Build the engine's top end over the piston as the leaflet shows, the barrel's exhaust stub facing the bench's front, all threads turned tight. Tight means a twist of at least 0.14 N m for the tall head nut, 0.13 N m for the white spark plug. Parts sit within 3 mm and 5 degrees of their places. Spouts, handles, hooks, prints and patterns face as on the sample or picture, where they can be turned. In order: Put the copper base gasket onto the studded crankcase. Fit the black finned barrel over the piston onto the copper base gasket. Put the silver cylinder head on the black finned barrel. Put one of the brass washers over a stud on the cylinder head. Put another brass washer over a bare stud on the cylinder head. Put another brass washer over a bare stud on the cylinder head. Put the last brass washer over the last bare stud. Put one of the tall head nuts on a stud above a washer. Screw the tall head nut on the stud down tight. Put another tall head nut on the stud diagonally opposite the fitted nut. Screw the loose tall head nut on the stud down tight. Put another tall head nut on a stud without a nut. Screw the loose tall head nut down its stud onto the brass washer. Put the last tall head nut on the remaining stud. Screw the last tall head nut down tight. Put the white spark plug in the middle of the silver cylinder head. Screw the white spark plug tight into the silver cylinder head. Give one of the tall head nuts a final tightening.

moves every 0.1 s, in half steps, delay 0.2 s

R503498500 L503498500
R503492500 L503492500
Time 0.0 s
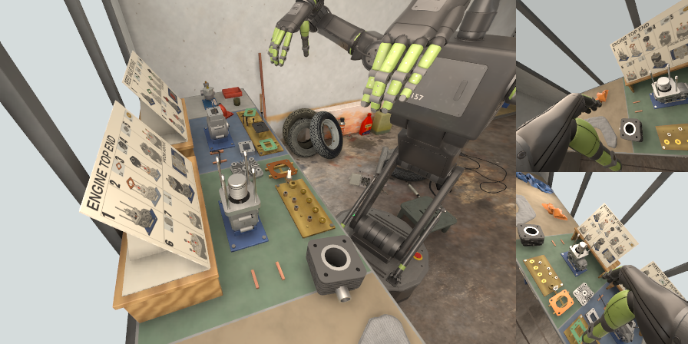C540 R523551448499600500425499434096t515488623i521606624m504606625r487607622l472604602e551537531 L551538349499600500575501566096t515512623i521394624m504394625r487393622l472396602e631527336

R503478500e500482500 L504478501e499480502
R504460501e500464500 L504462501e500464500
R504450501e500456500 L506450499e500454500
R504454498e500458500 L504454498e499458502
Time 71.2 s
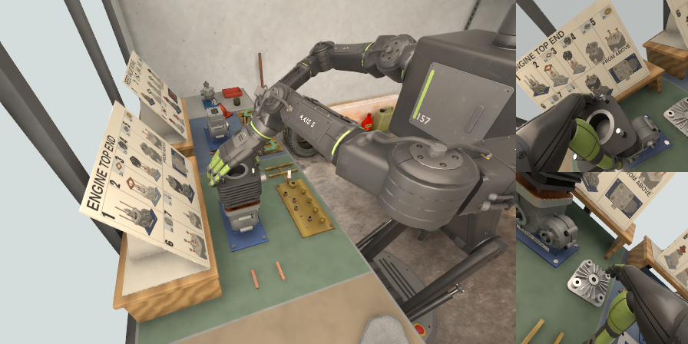C540 R481635434500600500407500462096t515475616i521619617m504619618r487619614l472616593e558564492 L480599371494599511596503528096t518510623i523389620m504390624r489390620l469384593e549551305

hold
L509508492500502500500
L508508493500504500500
L506506495499504502500
L507506498499504502500
L507506498498506499500
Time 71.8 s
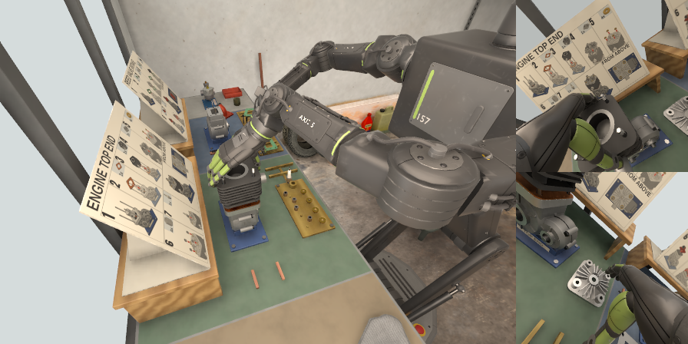C540 R481635434500600500407500462096t515475616i521619617m504619618r487619614l472616593e558564492 L480599370495599511596502527096t519510623i523388620m503390624r488390620l469384593e549551305

L506506499498506499500
hold
L506504499502504501500
hold
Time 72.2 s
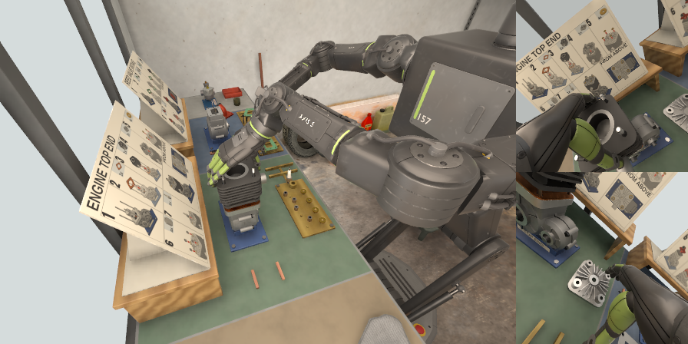C540 R481635434500600500407500462096t515475616i521619617m504619618r487619614l472616593e558564492 L480599370495600508597502524096t520510623i521388620m502391624r487391620l469384593e549551306

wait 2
L506502499500506500500
L506498499500510500500
L504494501502512501500
L504490501502510501500
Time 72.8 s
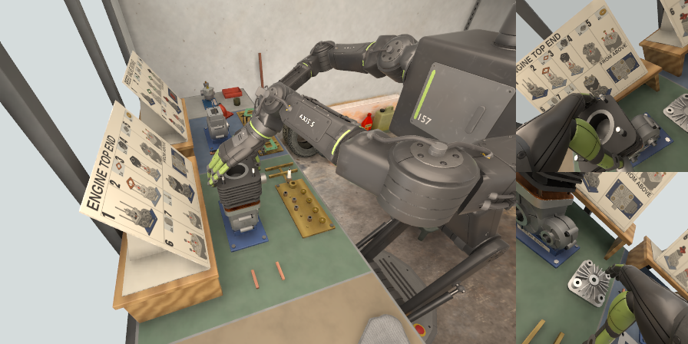C540 R481635434500600500407500462096t515475616i521619617m504619618r487619614l472616593e558564492 L480599371496600508597502523096t520510623i521388620m502391624r487391621l469384593e549551306

hold
L504490501
L504490501503506500500
hold
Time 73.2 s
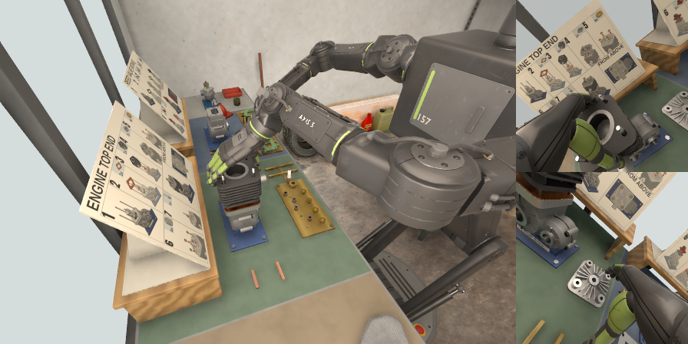C540 R481635434500600500407500462096t515475616i521619617m504619618r487619614l472616593e558564492 L480598370496600508598503520096t521510623i520388620m502391625r486392621l469384593e549551306

hold
L504494501
L504498501e501502498
L504502501e501502498
L504506501e501504498
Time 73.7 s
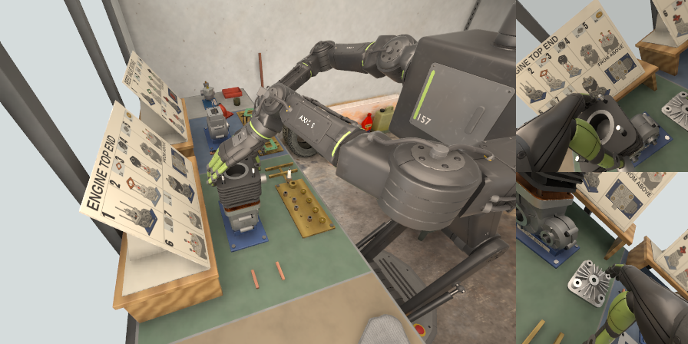C540 R481635434500600500407500462096t515475616i521619617m504619618r487619614l472616593e558564492 L480598370496600508598503520096t521510623i520388620m501391624r486392621l469384593e549551305

L504510501e501506498
L504514501e501508498
L504518501e502514497
L504522501e502516497
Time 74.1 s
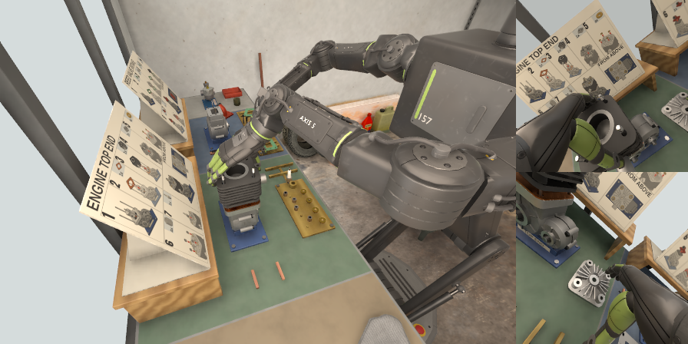C540 R481635434500600500407500462096t515475616i521619617m504619618r487619614l472616593e558564492 L480599370495600509598503520096t521510623i520388620m501391624r486392621l469384593e549551305

L504526501e502514497
L504528501e502514497
L504532501e502516497
L504536501e502518497
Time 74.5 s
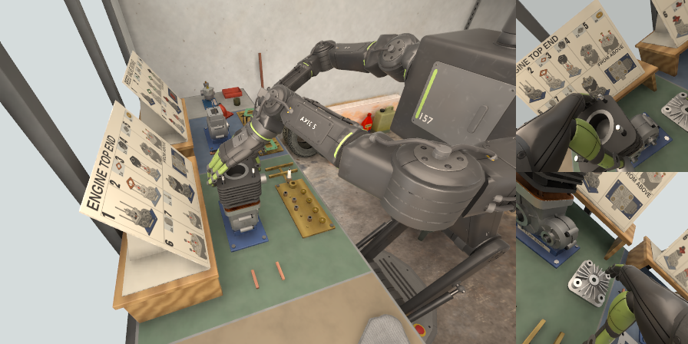C540 R482634434500600501407500462096t515475616i521619617m504619618r487619614l472616593e558564492 L480599371495599509598503520096t521510623i520388620m501391624r487392621l469384593e549551306

Le502518497
hold
hold
hold
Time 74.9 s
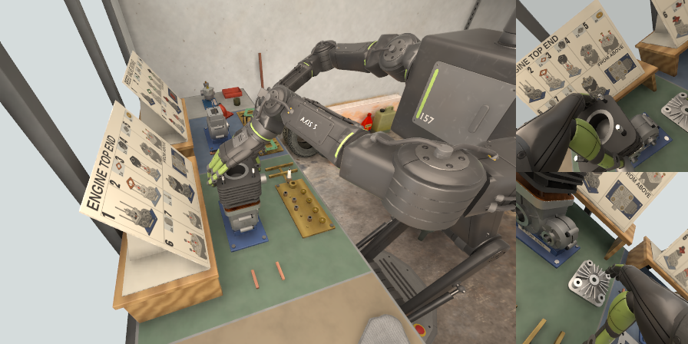C540 R482634434500600500407500462096t515475616i521619617m504619618r487619614l472616593e558564492 L480599371495599509598503520096t521510623i520388620m501391624r487391621l469384593e549551306

hold
L506538499
L506538499500502497500
hold
L504540498498500499500
L505540496
L505540496500500497500
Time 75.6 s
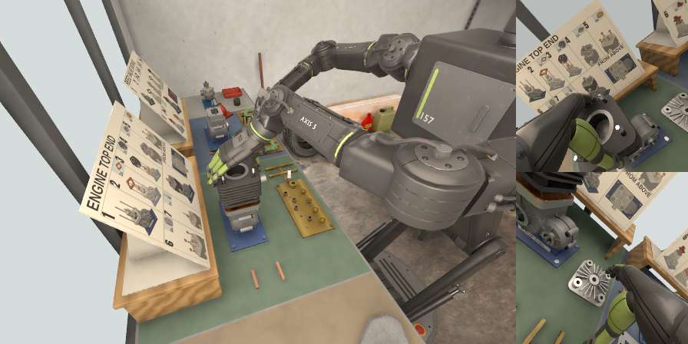C540 R482634434500600500407500462096t515475616i521619617m504619618r487619614l472616593e558564492 L480599371495599509598503521096t520510623i520388620m501391624r487391621l469384593e549551306

L505542496
hold
hold
hold
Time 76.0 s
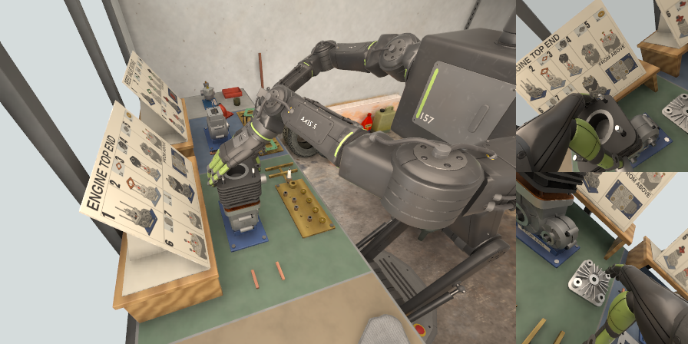C540 R482634434500600500407500462096t515475616i521619617m504619618r487619614l472616593e558564492 L480599371494599509597504522096t520510623i520388620m502391624r487391620l469384593e549552306

hold
L505540496497498498500
L505538496495496496500
L505536496495494496500
L505536496494494498500
hold
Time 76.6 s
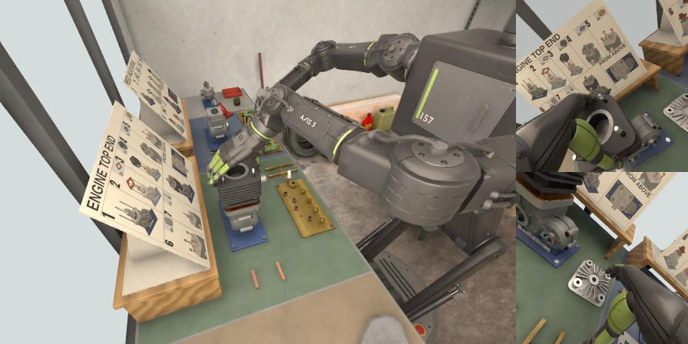C540 R482634434500600500407500462096t515475616i521619617m504619618r487619614l472616593e558564492 L480599371495600508597503524096t518509623i521388620m502390624r488390620l469384593e549551307

hold
L506534495
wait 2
L506526495
L505518496497498498500
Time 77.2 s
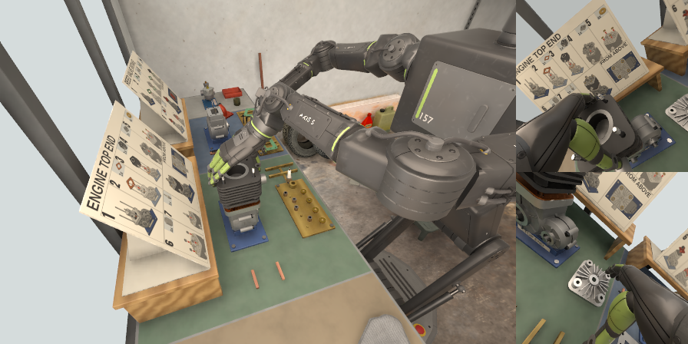C540 R482634434500600500407500462096t515475616i521619617m504619618r487619614l472616593e558564492 L480599371494600506596504526096t517509623i521388620m502390624r488390620l469384593e549551309

L505510496
L505502496498500499500
L505494496497500500500
L505488496
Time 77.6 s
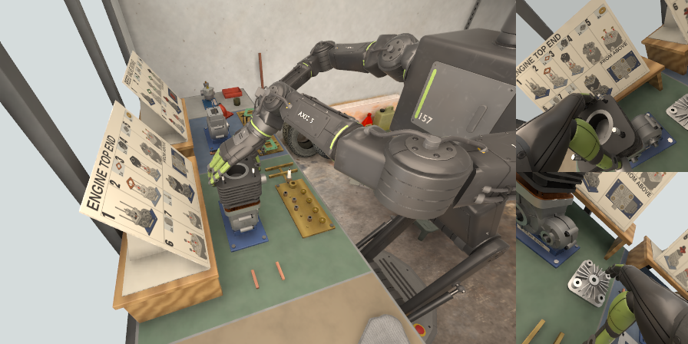C540 R481635434500600500407500462096t515475616i521619617m504619618r487619614l472616593e558564492 L481599371495600505596504526096t517510623i521388620m503390624r488390620l469384593e549551309

L504486498
L504484498
L505482496e498488503
L505482496500502500500e498488503
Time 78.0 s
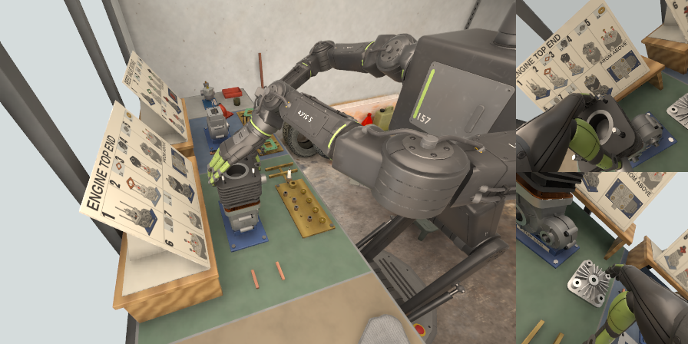C540 R481635434500600500407500462096t515475616i521619617m504619618r487619614l472616593e558564492 L481599371495600504596504527096t517510623i521388620m503390624r488390620l469384593e549550309

L504482498501506498500e500494497
L505484496504510501500e500498490
L506486495504512501500e503500482
L506488495504512501500e501500488
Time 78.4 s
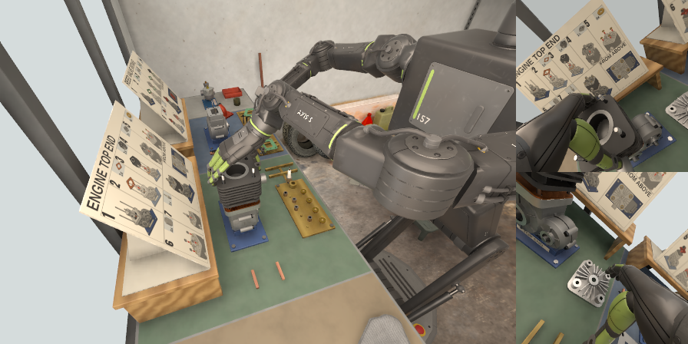C540 R481635434500600500407500462096t515475616i521619617m504619618r487619614l472616593e558564492 L481598371496600505597503524096t518510623i521388620m502390624r488390621l469384593e549549308

L505488496503508500500
hold
hold
hold
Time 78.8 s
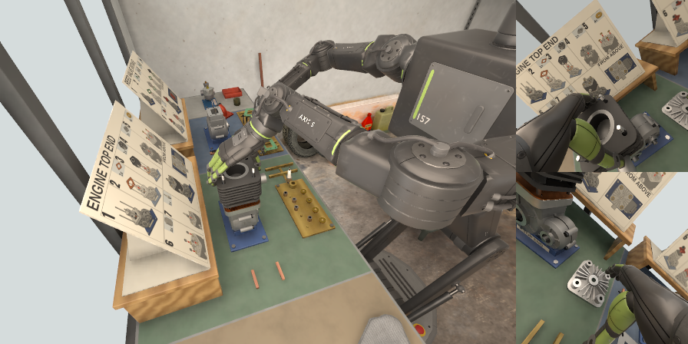C540 R481635434500600500407500462096t515475616i521619617m504619618r487619614l472616593e558563492 L481598370496600508598503519096t522510623i520388620m502391625r487392621l469384593e549550305

hold
L506492499
L506496499501506498500
L506500499
L506504499
L506508499
L504510498
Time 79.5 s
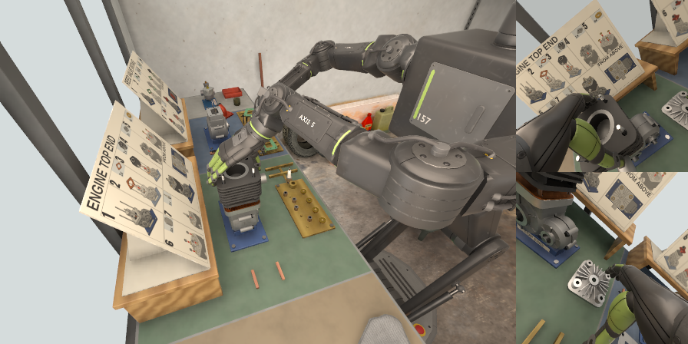C540 R481635434500600501407500462096t515475616i521619617m504619618r487619614l472616593e558564492 L481598370496600508598503519096t522510623i520388620m501391624r487392621l469384593e549550305

L504514498
L506518499
L506522499
L504526498501504496500
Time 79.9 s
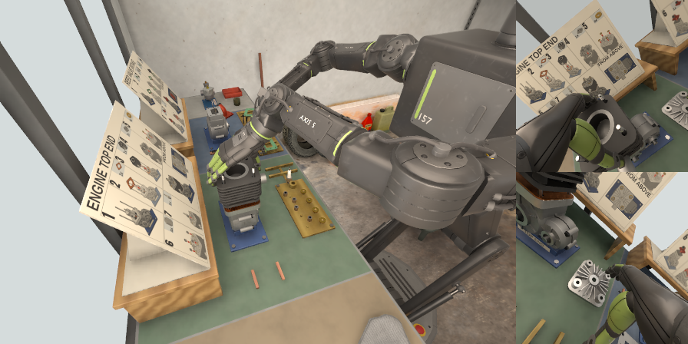C540 R481635434500600500407500462096t515475616i521619617m504619618r487619614l472616593e558564492 L481599370495600508598503519096t522510623i520388620m501391624r487392621l469384593e549551305

L504530498
L507532498
L507534498
L507534498
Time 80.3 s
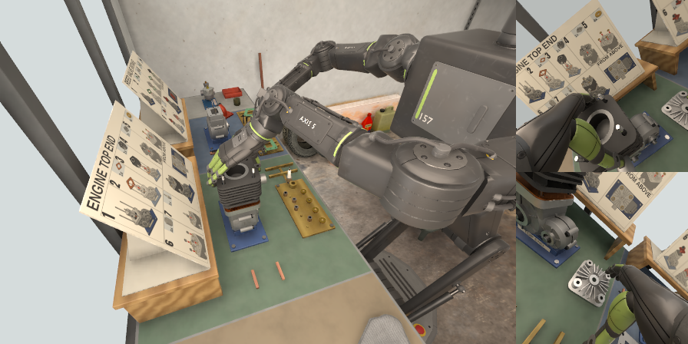C540 R482635434500600500407500462096t515475616i521619617m504619618r487619614l472616593e558564492 L480599370496600508598503519096t522510623i520388620m501391624r487392621l469384593e549551306

L507532498
hold
hold
hold
